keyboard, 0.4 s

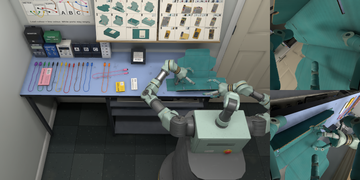R 508 1526 1053, -76 58 31, -53 -82 23, 120, tips 0 -68 147, 59 34 147, -59 34 147. L 401 1567 1185, 72 69 -2, -69 72 4, 93, tips 0 54 145, 47 -27 147, -48 -28 146. Base. Camera 2421, -1 82 57, 100 1 0

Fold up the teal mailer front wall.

R> d63 w4 i2 q11 j8 x15 thumb 0 0 1 index -5 -3 0 middle 4 -3 0 L> d17 f19 s3 i2 e3 j28 z18 thumb 0 -2 1
